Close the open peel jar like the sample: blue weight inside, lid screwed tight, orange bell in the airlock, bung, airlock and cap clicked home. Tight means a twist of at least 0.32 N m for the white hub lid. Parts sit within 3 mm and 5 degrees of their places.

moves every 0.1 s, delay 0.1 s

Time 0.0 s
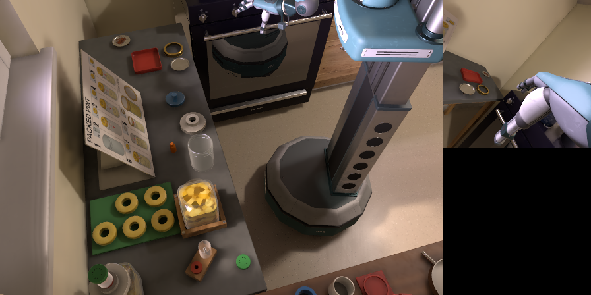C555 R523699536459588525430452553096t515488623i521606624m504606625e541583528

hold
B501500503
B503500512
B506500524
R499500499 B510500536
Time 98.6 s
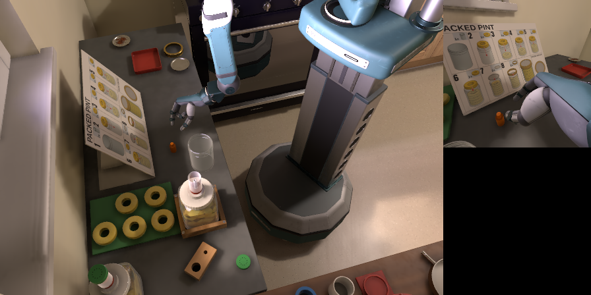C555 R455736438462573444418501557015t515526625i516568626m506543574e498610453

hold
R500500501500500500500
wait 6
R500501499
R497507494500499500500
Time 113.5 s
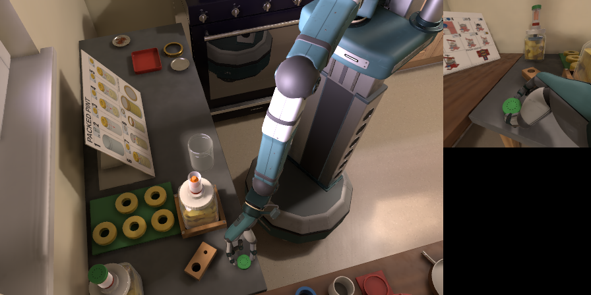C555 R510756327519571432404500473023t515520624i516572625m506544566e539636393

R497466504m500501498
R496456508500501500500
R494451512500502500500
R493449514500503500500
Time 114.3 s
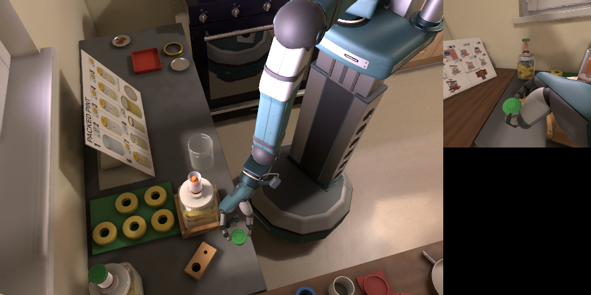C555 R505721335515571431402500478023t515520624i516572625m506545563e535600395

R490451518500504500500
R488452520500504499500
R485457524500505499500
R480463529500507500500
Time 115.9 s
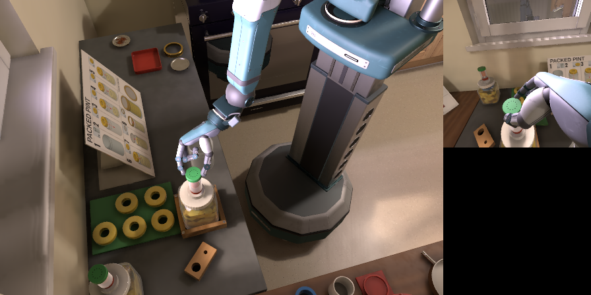C555 R476694367495570429400500508023t515520624i516572625m506545563e525573418

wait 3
R501505501
R501510502
R500512501
R500509500
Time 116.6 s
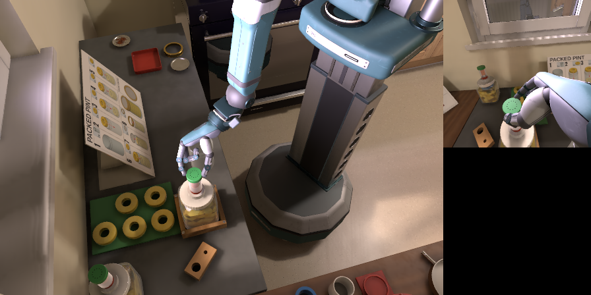C555 R477696367495571429400500508023t515520624i516572625m506545563e524575417

R500505501
R500502501
hold
hold
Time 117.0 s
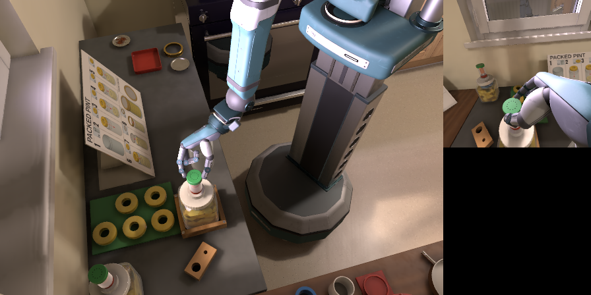C555 R477698367494571429400500508023t515520624i516572625m506545563e523578416

R500500500t503521495i502480495
Rt504532490i504470490m500500501
R500502500t504536487i505465487
R500504501
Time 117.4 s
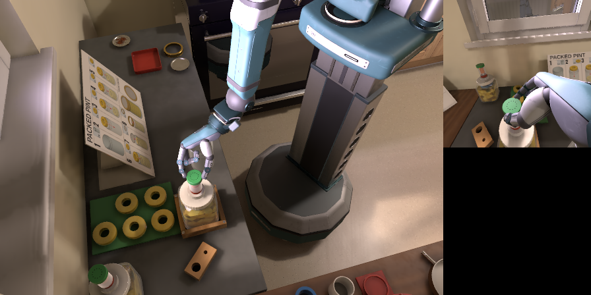C555 R477698367495571429400500508023t516521624i516572625m506545563e523578416

R500506501t503536487m500500499
R499508501
R499509501
R500510501501500499500
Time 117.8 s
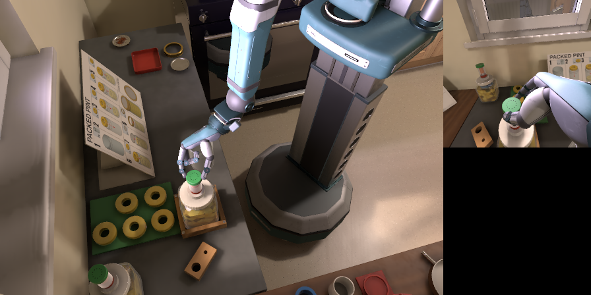C555 R476699367494570429400500508022t518522624i514572625m506545563e523579416

R500510500
hold
R500503499
R500499499
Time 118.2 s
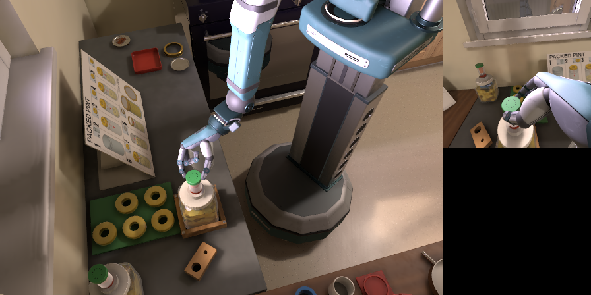C555 R476700368494570429400499508022t519522624i514572625m506545563e522579416

R500499499
hold
hold
R500499500t501530491i506469490
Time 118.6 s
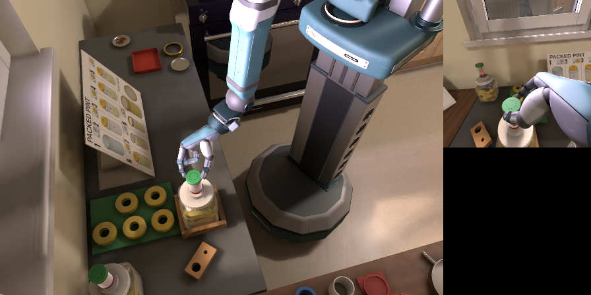C555 R476699368494571430400500508022t518522624i514572625m506545563e523578416

R500496500t501526493i505473492
R500496499t500523494i504476493
Rt500521495i501478494
Rt502520495i502480495
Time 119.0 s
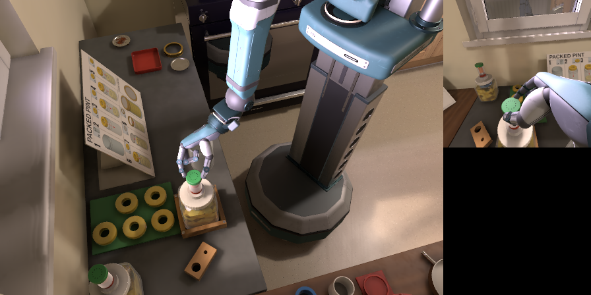C555 R476699368495571430400501508023t517521624i516572625m506545563e523577417

Rt503519495i502481495
Rt503518496i502482496
hold
R500500500i503483496
Rt504518496
hold
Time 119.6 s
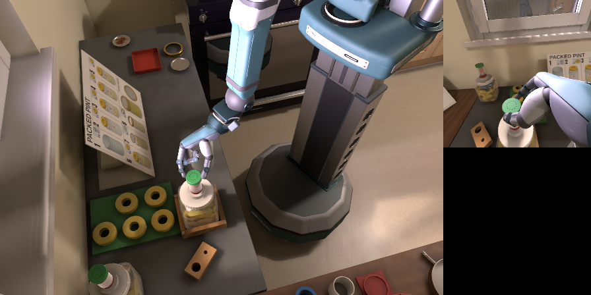C555 R476699368495571430400500508023t517521624i514572626m506545563e523578417

hold
Rt503515497i502485497
Rt501506499i501494499
Rt500499500i500501500
Rt500497500i500503500
R501499501t500496500i500505500
Rt499494500i500507500m500499504
Rt499496500i501505500m500498507
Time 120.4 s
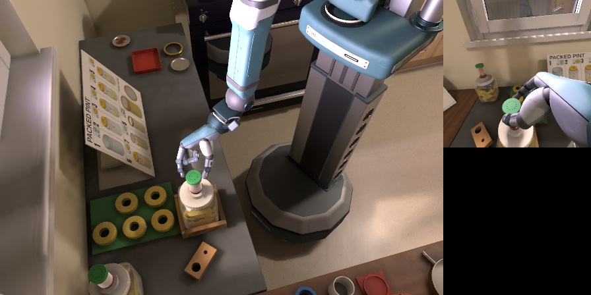C555 R476698368494571430400500508029t517517624i514576626m506545563e523577417

Rt499498500i501502500m500499509
R500500500t499498500i501502500
R500494503t499491500i500509500m500501505
R501485508500501500500t499491500
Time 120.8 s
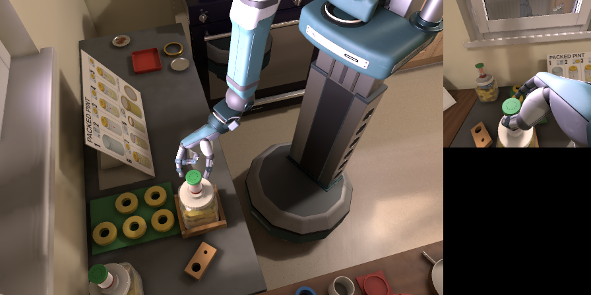C555 R476698368495571430400500508034t516513625i515581626m506543572e523577417

R501476513500502500500
R501470516500503500500
R502465517500503500500
R502461516500503500500
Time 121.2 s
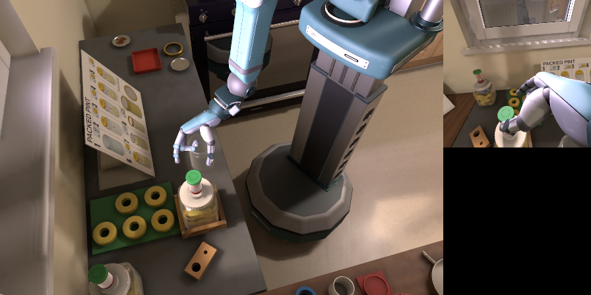C555 R477687374492571430401500511047t515505625i515589626m506544574e526569421

R502459516500503500500
R502461515
R501469512500502500500
R500478508
